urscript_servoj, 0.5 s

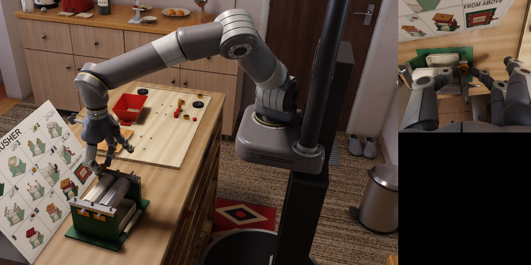R joints -72 44 -52 91 16 76 89, 535 355 140, 0 0 -100, -16 -99 0, 25, tips 0 -27 175, 30 95 177, 0 21 178, -30 107 171. Torso joints 798. Base. Camera 36 1229 877, 19 -82 -53, -97 -25 4
servoj([-1.2530, 0.7669, -0.9041, 1.5812, 0.2804, 1.3196, 1.5574])
rq_move(214)
set_thumb([0.000, -0.027, 0.175])
set_index([0.030, 0.095, 0.177])
set_middle([0.000, 0.021, 0.178])
set_ring([-0.030, 0.107, 0.171])
set_torso([0.798])
set_base([0.000, 0.000, 0.0000])

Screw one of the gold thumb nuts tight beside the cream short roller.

servoj([-1.2524, 0.7674, -0.9039, 1.5809, 0.2815, 1.3188, 1.5576])
rq_move(197)
set_thumb([0.000, -0.030, 0.176])
set_index([0.030, 0.123, 0.158])
set_middle([0.000, 0.028, 0.177])
set_ring([-0.030, 0.120, 0.160])
set_base([0.000, 0.000, -0.0002])
